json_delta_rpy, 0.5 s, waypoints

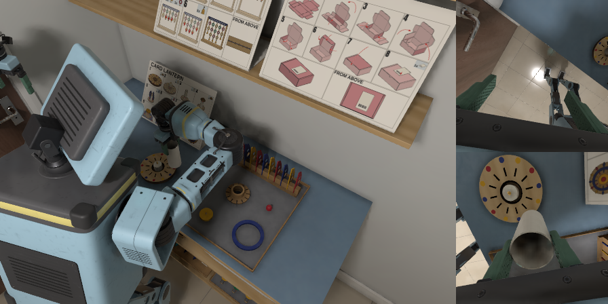R 486 -89 172, 0 0 -100, 93 -36 0, 57. L 377 414 463, 0 1 -100, 0 -100 -1, 110. Base. Camera -287 -538 1157, 63 17 -76, 26 -97 0

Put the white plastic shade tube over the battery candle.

{"right": {"position": {"x": -8.2, "y": 88.0, "z": 4.4}, "rotation": {"roll": 0.2, "pitch": -0.1, "yaw": 0.1}, "grip": 0.50}, "left": {"position": {"x": 0.1, "y": 0.2, "z": 0.1}, "rotation": {"roll": -0.1, "pitch": 0.0, "yaw": 0.0}}, "base": {"forward": -0.1, "left": 0.0, "turn_left": 0.0}}
